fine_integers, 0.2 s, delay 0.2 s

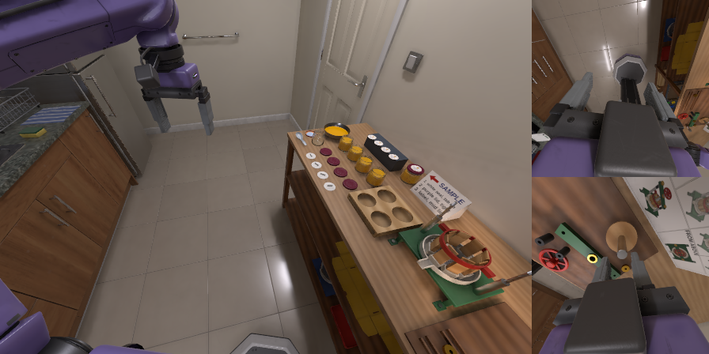R -79 -795 158, 1 1 -100, -19 -98 -1, 38. L 492 227 483, 0 0 -100, 0 -100 0, 94. Base. Camera 129 8 708, 70 8 -71, 11 -99 0
-7850,-79535,15790,-31184,2961,-66,3826,49243,22698,48264,31414,10,13,9400,0,0,0

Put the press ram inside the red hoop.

-8044,-79861,14806,-31308,2978,-19,3826,49371,22764,48205,31414,11,9,9400,3,0,-3
